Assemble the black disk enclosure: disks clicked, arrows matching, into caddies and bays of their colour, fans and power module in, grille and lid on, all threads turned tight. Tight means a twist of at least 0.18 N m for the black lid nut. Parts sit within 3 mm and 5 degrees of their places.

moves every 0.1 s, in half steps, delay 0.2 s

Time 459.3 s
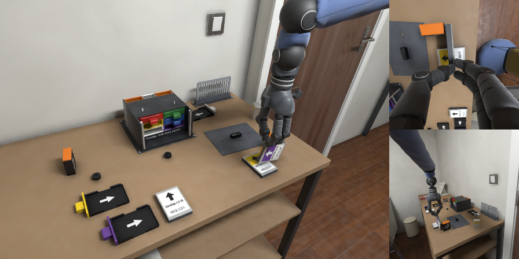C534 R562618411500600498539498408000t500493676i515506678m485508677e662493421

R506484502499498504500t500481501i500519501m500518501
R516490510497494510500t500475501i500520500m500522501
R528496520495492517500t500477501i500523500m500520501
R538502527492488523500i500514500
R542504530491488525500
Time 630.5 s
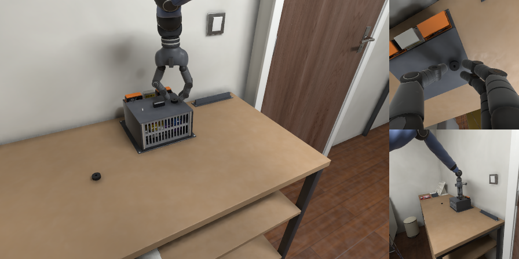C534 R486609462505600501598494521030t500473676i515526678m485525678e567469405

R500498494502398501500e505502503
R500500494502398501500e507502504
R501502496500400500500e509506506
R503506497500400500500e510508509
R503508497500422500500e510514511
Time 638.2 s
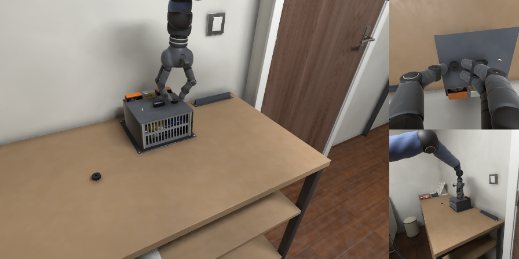C534 R487609462495600497415494448030t500473676i515525678m485526678e588493421

R497498497502398501500
R497498497502396501500e452472477
R495496495502394501500
R497494497502392501500
R497496495502392499500e450468470
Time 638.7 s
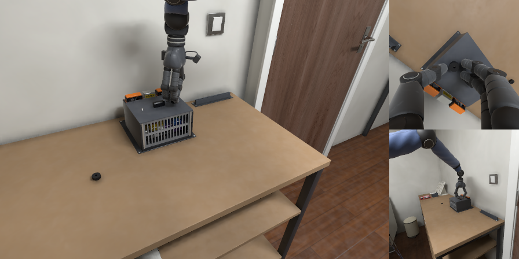C534 R487609463499600494491494401030t500473676i515525678m485526678e579484416

R497498495502392499500
R497496495500394500500
R499496496500394500500e459466466
R499496496502394501500
R500496494502394501500e478484482
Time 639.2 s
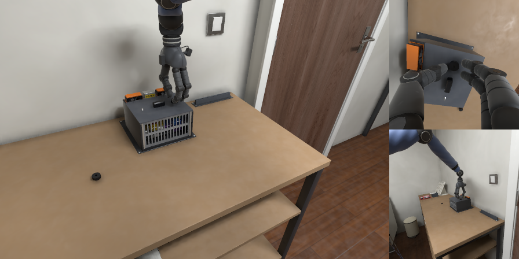C534 R486609462505600496578494437030t500473676i515525678m485526678e569473407

R499496496502396501500e494502498
R499498496500398500500e499506502
R502498494500398500500e500500500
R502498494500398500500e504500501
R500500494502398501500e507502504
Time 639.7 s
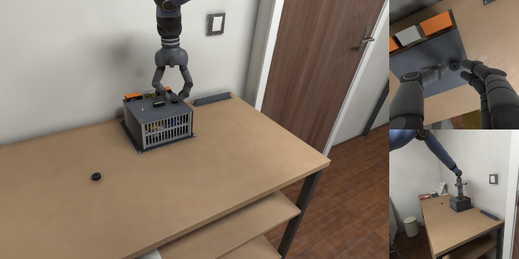C534 R486609462506600502596494527030t500473676i515525678m485526678e567468405

R499504496502398501500e509506506
R501506496500400500500e508510508
R503510497498428501500e509518513
R501512498495468503500e509530519
R501510498e506532518
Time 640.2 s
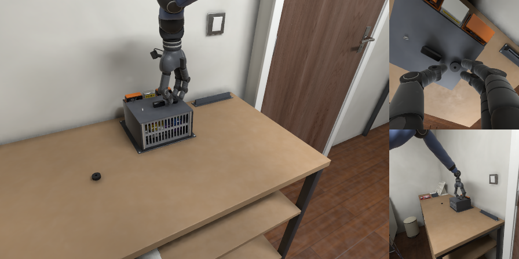C534 R487611461502600505534495594030t500473676i515525678m485526678e570467406

R501502498498500501500e499520510
Re495514505
hold
Rt500500501i500498500m500498500
Rt500509501i500489500m500490500
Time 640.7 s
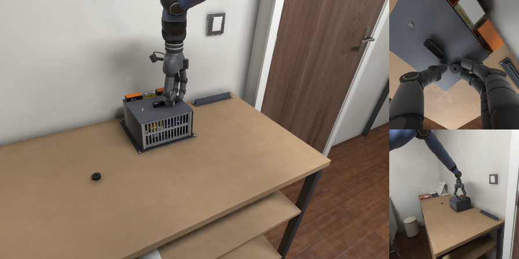C534 R487612462500600502531498595030t500473676i515525678m485526678e572470408

Rt500504499i500496499m500496499
Rt500517494i500487495m500487496
Rt500527487i500478490m500479491
Rt500532483i500474488m500475489
Rt500530484i500475489
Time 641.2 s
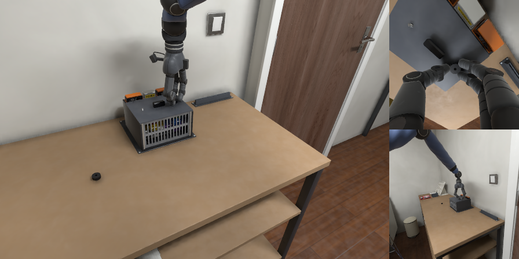C534 R487613461500600502531498595013t500482675i515517676m485517676e572470408

R499498498500524500500t500530484e507538519
R497498497501556498500i500476490m500476490e525576540
R497498497500576500500m500476489e534600551
R499498498500580500500t500529485m500475489e526596542
R501498498500580500500
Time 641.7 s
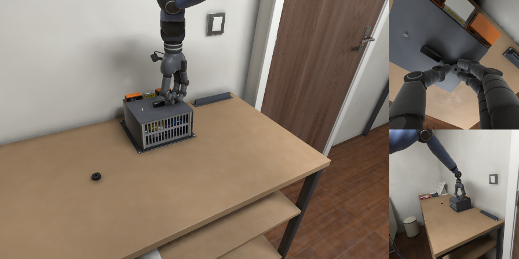C534 R486613461501600502566498576012t500482674i515516677m485517677e578481414

R501498498500580500500
R501498498498580499500e492532506
R501498498498580499500
R501498498500580500500
R501498496500580500500
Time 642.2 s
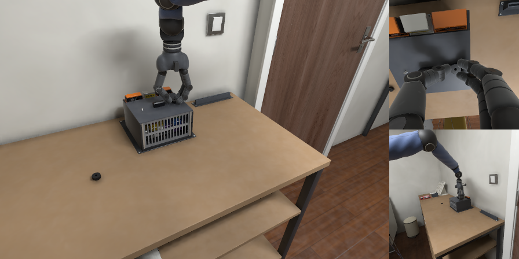C534 R486613462503600500598498521012t500482675i515516677m485517677e580492418

R503498497500580500500e495528505
R503498497498580499500e488512499
R501498496498580499500
R501498496500580500500e494504498
R502498494500570500500
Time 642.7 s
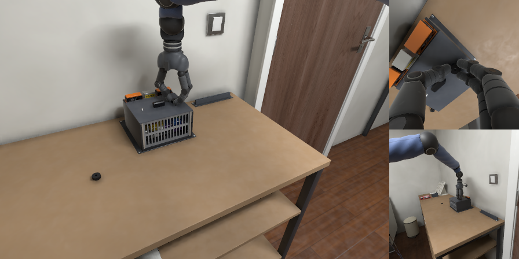C534 R486613462502600498588497452012t500482675i515515677m485517677e581496420

R502498494500554500500e492508500
R502498494498534499500
R502498494500520500500
R502498494500512500500
R502498494500508500500
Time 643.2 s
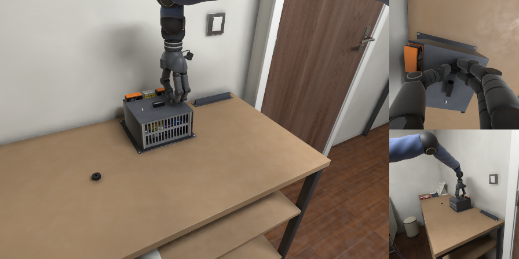C534 R486613463501600498561498421012t500481675i515515677m485515676e582496420

R500498494499506498500
R500498494499506498500
R500498494500506500500
hold
Ri500479490
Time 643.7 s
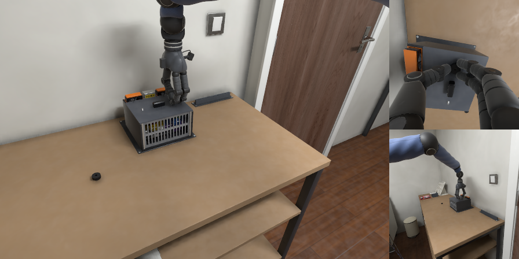C534 R486613463501600498558498418012t500481675i515515677m485516677e582496420

hold
hold
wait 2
R500496494500512500500
R500496494500524500500e490502497
R500496494500528500500e487492494
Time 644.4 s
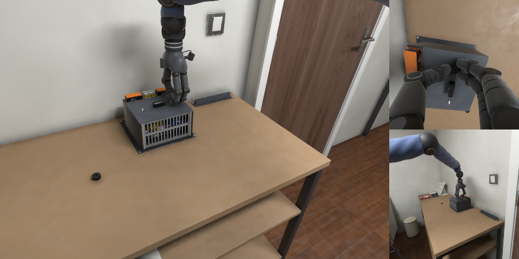C534 R486613463501600498555498416011t500482675i515514676m485516677e582496420

R498494493500530500500t500530484i500481492m500474488
R498494493500534500500
R498496493498536499500
R498496493498530499500
R498496493500522500500
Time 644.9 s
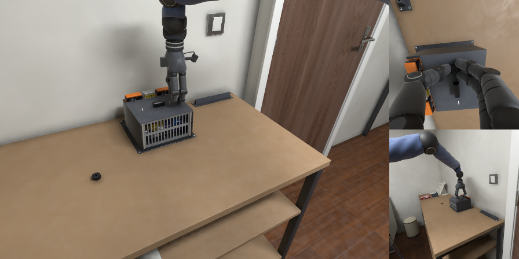C534 R487613463501600497530497405011t500482675i515512676m485518677e583496420

Ri500485493m500472487
R496496493500506500500
hold
hold
R497498495t500523489i500489495m500478490
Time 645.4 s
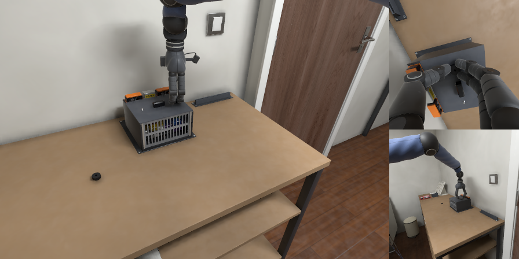C534 R487613463500600497521497402011t500482675i515511676m485519677e584497421

R499496496t500508497i500496498m500492497
R499482496t500499500i500501500m500501500
R496466493500500500500t500498500i500502500m500501500e486472490
R486450482500490500500t500497500i500503500m500502500e478450482
R476448467500480500500t500494500i500509500m500506500e470454480
R457462443500464500500t500489501i500517501m500511500e461466477
R441478426500450500500e449476474
